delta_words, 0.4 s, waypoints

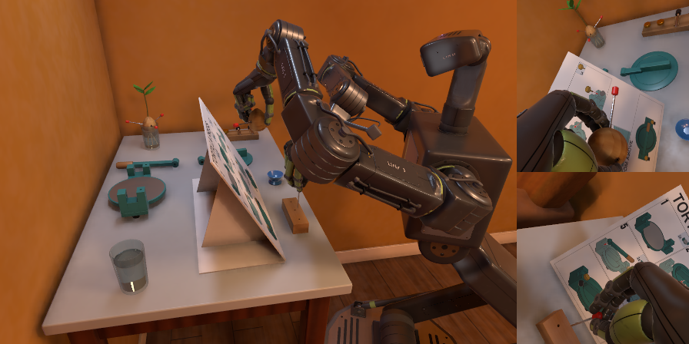R 99 414 713, -12 98 15, -82 -1 -57, 0, tips 14 37 124, 24 54 126, 6 52 125, -10 42 58, -21 41 53. L -3 302 854, 8 100 -1, 80 -7 -59, 42, tips 15 -16 124, 23 -73 126, 7 -73 126, -10 -42 56, -22 -42 51. Base. Camera 547, 0 47 88, 100 0 0

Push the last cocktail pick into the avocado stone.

R left 18 up 65 away 2 tipaway 9 ccw 5 tipleft 22 close 1t501507498i498494498m500498499r500499501l500500500 L left 17 up 21 near 36 cw 3 tipright 2 close 14t501486498i499506499m500507498r500501501l500500500 B500500500
